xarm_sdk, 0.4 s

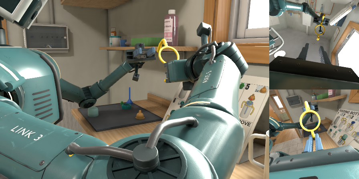R 460 -34 1173, -4 98 -21, 100 6 5, 9. L 436 147 1233, -3 -98 20, 100 -2 7, 36. Base. Camera 230 -571 1244, 22 96 -19, 97 -22 0
right.set_servo_cartesian([459.8, -33.5, 1173.3, 167.2, -77.7, 105.7])
right.set_gripper_position(67)
left.set_servo_cartesian([435.5, 147.2, 1232.8, 18.3, 77.8, -73.2])
left.set_gripper_position(276)
base.move(0.0, 0.0, 0.0)

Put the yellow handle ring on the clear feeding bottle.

right.set_servo_cartesian([518.9, -69.9, 1116.6, 176.2, -41.4, 104.5])
right.set_gripper_position(3)
left.set_servo_cartesian([425.8, 260.3, 1182.7, 143.4, 70.1, 46.0])
base.move(-0.2, -0.1, 0.0)
